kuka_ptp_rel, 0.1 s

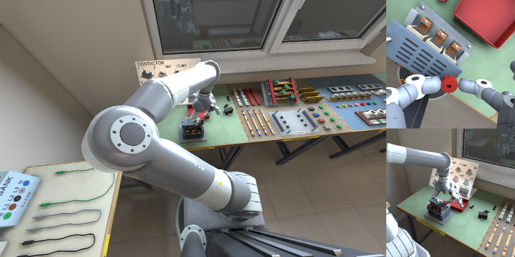R joints -84 46 -97 123 23 86 -8, 459 76 133, 0 0 -100, 62 -78 0, 25, tips 0 -27 158, 30 103 172, 0 22 159, -30 104 172. Torso joints 644. Base. Head -3 56. Camera 11 153 701, 56 -3 -83, -6 -100 0

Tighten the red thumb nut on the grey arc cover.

PTP_REL {A1 -0.17, A2 -4.48, A3 2.03, A4 -0.13, A5 -2.55, A6 -3.27, A7 -8.32}
GRIP(24.7)
SET_index({index_x 0.0, index_y 1.6, index_z -0.7})
